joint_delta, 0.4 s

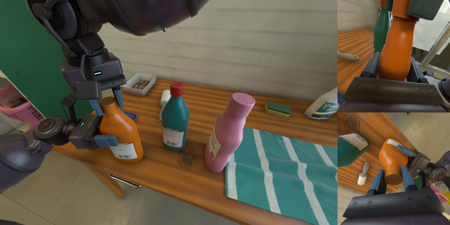R joints 155 16 -93 92 -60 72 48, 494 235 244, 0 0 -100, -79 61 0, 38. L joints 5 54 15 135 135 -43 -76, 491 245 144, 32 -95 1, -95 -32 1, 62. Torso joints 95. Camera 318 26 428, 70 23 -68, 31 -95 0

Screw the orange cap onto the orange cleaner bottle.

R551496449501556454970491 L500503503504501504505490 T498
